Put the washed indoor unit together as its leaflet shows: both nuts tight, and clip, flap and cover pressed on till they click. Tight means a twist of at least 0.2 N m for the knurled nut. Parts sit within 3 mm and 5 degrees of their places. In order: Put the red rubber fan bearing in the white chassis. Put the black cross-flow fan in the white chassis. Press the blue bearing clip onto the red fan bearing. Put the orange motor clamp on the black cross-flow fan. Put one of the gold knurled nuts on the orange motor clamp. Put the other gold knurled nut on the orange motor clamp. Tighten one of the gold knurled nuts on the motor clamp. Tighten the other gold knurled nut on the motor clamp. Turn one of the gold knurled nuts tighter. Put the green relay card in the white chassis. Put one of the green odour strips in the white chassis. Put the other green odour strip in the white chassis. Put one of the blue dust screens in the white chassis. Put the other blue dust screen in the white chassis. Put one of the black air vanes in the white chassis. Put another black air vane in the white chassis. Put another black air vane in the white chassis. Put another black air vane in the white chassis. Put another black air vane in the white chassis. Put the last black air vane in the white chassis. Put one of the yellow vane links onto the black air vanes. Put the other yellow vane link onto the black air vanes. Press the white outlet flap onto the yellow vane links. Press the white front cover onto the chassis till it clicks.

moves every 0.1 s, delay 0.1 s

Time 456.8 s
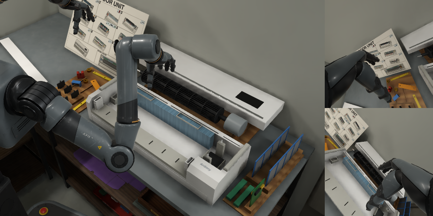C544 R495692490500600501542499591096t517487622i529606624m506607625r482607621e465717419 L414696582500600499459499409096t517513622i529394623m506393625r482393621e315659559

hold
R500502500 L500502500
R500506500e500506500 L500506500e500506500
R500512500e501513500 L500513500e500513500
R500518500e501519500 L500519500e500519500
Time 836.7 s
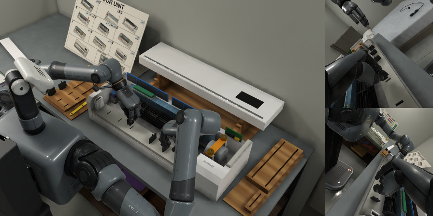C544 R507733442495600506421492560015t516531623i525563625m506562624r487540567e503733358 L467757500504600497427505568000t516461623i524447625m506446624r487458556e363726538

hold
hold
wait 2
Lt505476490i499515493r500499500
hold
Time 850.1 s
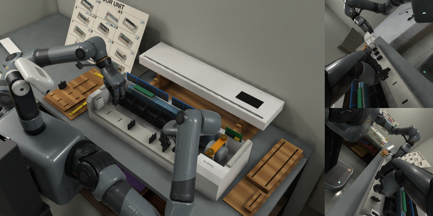C544 R507733442495600506421492560015t516531623i525563625m506562624r487540567e503733358 L453741511504600496427506568000t517460623i524445624m506446624r486458556e349718539

L500544501
L500530501
L500515500
L500504500
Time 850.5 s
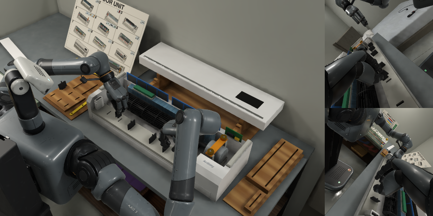C544 R507733442495600506421492560015t516531623i525563625m506562624r487540567e503733358 L453757511505600496427506568000t517460623i524445624m506446624r486458556e348725538

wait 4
L500500500
hold
hold
L498505500501501500500
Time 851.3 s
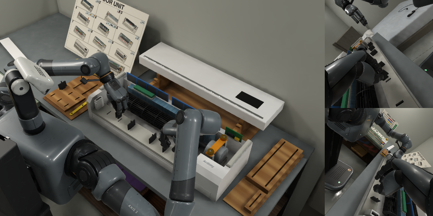C544 R507733442495600506421492560015t516531623i525563625m506562624r487540567e503733358 L453758511505600496427506568000t517460623i524445624m506446624r486458556e348726538

L497510501502503500500
L499508501
L501505500
L502503500
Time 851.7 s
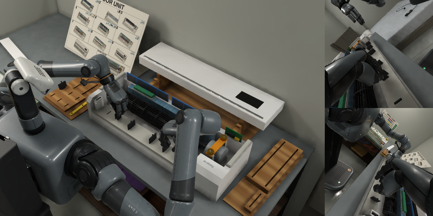C544 R507733442495600506421492560015t516531623i525563625m506562624r487540567e503733358 L453760512505600498429505570000t517460623i524445624m506446624r486458556e348727537

L502503500
L502502499
L501502499
L500503500
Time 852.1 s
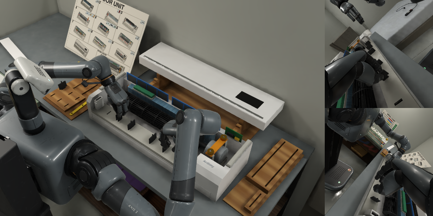C544 R507733442495600506421492560015t516531623i525563625m506562624r487540567e503733358 L453762511505600498429505570000t517460623i524445624m506446624r486458556e348728537

L499505501
L499508501
L500511500
L500507500
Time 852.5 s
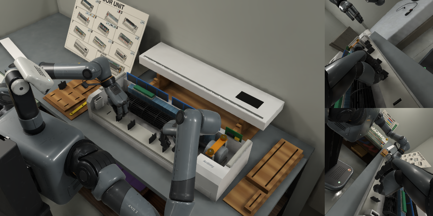C544 R507733442495600506421492560015t516531623i525563625m506562624r487540567e503733358 L453764511505600498428505570000t517460623i524445624m506446624r486458556e348729537

L500502500
hold
Lt504477490i499514494m500513493r500499500
hold
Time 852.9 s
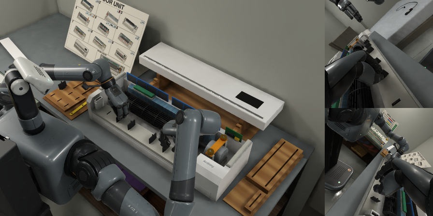C544 R507733442495600506421492560015t516531623i525563625m506562624r487540567e503733358 L453765511505600498428505570000t517460623i524445624m506446624r486458556e348729537

hold
Lt502488496i499507498m500507497
Lt499500500i500500501m500500501r500501500
Lt500501500i500499500m500499500
Lt500501499i500498499m500498499
Lt500501499i500498499m500498499
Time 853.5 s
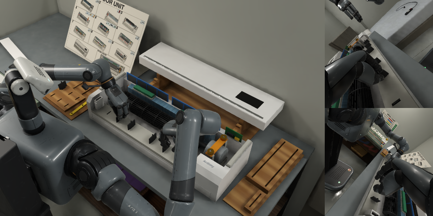C544 R507733442495600506421492560015t516531623i525563625m506562624r487540567e503733358 L453766511505600498428505570002t517462623i524444625m506445625r486458556e348729537

Lt500502500i500497500m500497500
Lt500509500i501492500m500491500r500501504
Lr500501505
Lt500506500m500494500r500501505
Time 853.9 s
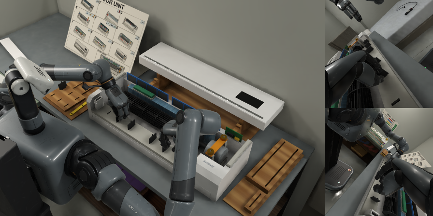C544 R507733442495600506421492560015t516531623i525563625m506562624r487540567e503733358 L453766511505600498428505570012t517467623i525438624m506439624r487458558e348729537

Lr500501506
Lr500501505
Lr500500504
Lr500500502
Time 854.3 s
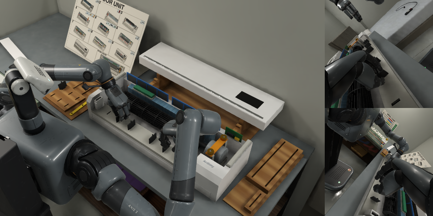C544 R507733442495600506421492560015t516531623i525563625m506562624r487540567e503733358 L453766511505600498428505570020t517471623i525435624m506435624r487460565e348729537

hold
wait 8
L500494500
L500484500
L499473500
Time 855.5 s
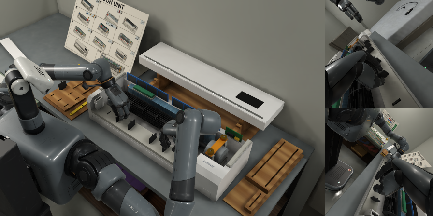C544 R507733442495600506421492560015t516531623i525563625m506562624r487540567e503733358 L453764511505600498428505570020t517471623i525435624m506435624r487460566e348729537

L499463500
L492463506499500500500
L481471516499500499500e482486499
L470483526499500499500e471489496
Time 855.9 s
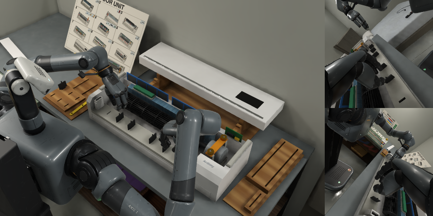C544 R507733442495600506421492560015t516531623i525563625m506562624r487540567e503733358 L451749513506600498428506570020t517471623i525435624m506435624r487460566e348724538

L463495531498501499500e465495492
L461502534
L461504534499500499500
L460505533
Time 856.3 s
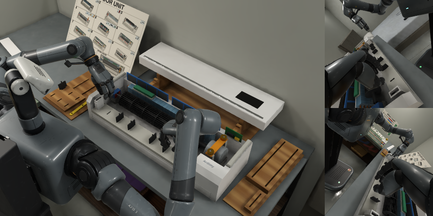C544 R507733442495600506421492560015t516531623i525563625m506562624r487540567e503733358 L435747527508600496429509570020t517471623i525435624m506435624r487460566e334720535

L460504534499501500500
L461504534499501500500e477494488
L461504534499500500500e481493489
L461504534499500500500e484494490
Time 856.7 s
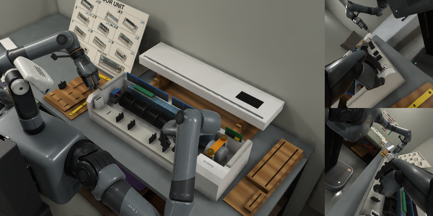C544 R507733442495600506421492560015t516531623i525563625m506562624r487540567e503733358 L418749542509599495429510570020t517471623i525435624m506435624r487460566e321719529

L461504534499501499500e486495491
L461504534e490495493
L461503533499500500500e493497495
L461503533499500500500e496498497
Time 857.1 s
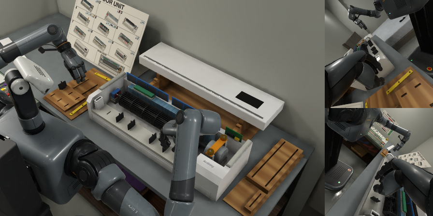C544 R507733442495600506421492560015t516531623i525563625m506562624r487540567e503733358 L401750557511599493430513570020t517471623i525435624m506435624r487460566e315716525

L461504534499500499500e498499499
L461504534
L462504534499501500500
L467514529
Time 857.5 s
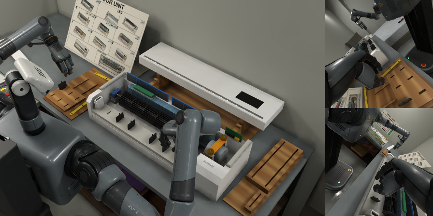C544 R507733442495600506421492560015t516531623i525563625m506562624r487540567e503734358 L383752572513599491430515570020t517471623i525435624m506435624r487460566e313716524

L477530520500500500500
L488538511500500500500
L496536504
L500525501
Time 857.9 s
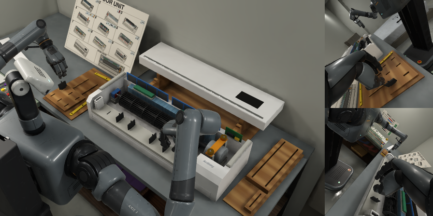C544 R507733442495600506421492560015t516531623i525563625m506562624r487540567e503733358 L374764579514599490431517570020t517471623i525435624m506435624r487460566e316721526

L500512500
L500503500
hold
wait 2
L500505500501499503500
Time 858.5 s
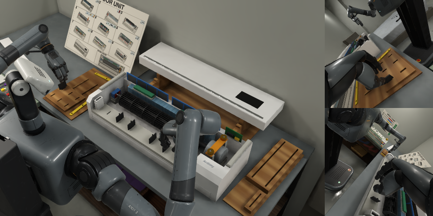C544 R507733442495600506421492560015t516531623i525563625m506562624r487540567e503733358 L374769580513599490431516571020t517471623i525435624m506435624r487460566e316724526

L500510499501498505500
L501512499501499503500
L500511500
L500510500
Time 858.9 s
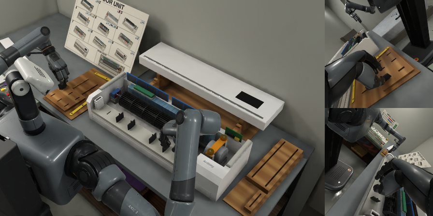C544 R507733442495600506421492560015t516531623i525563625m506562624r487540567e503733358 L374773579509599492429512570020t517471623i525435624m506435624r487460566e316724526

L500509500
L500507500
L500504500e501498501
hold
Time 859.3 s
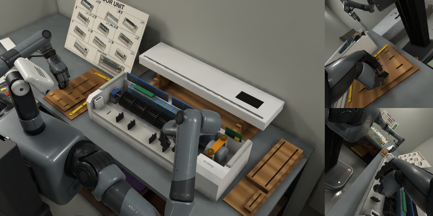C544 R507733442495600506421492560015t516531623i525563625m506562624r487540567e503733358 L374777579509599492429512570020t517471623i525435624m506435624r487460566e317726526

hold
L500500500
hold
Lt500499500i500501500m500502500
Lt500497500i500504500m500505500
hold
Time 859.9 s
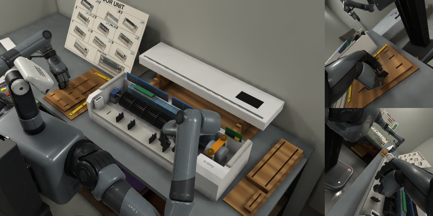C544 R507733442495600506421492560015t516531623i525563625m506562624r487540567e503733358 L374777579509599492429512570019t517471623i525435624m506436624r487460566e317725526

Lt500497500i500504500m500505500
Lt500497500i500504500m500505500
Li500504500m500505500
Lt500497500i500504500m500505500
